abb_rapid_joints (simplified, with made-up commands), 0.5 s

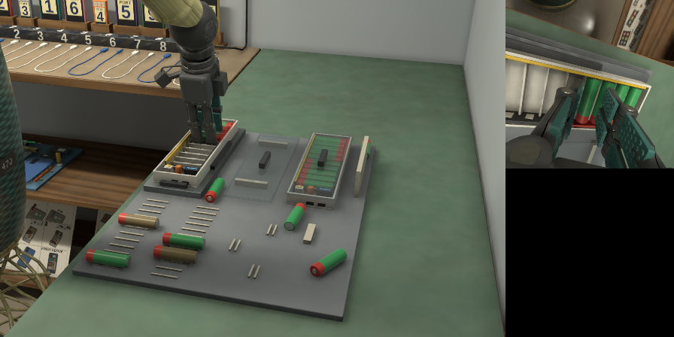R joints 146 1 52 116 -29 -34 67, 511 221 57, 0 27 -96, 0 96 27, 27. Torso joints 458. Camera 879 -876 541, -22 87 -44, 97 25 1
MoveAbsJ [145.8,0.8,52.5,115.6,-28.8,-34.0,67.4], v10, fine, tool0;
g_MoveTo 27.2;
Set_torso [458.1];

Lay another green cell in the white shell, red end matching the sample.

MoveAbsJ [146.2,1.5,52.9,115.4,-28.5,-35.2,66.9], v10, fine, tool0;
g_MoveTo 22.7;
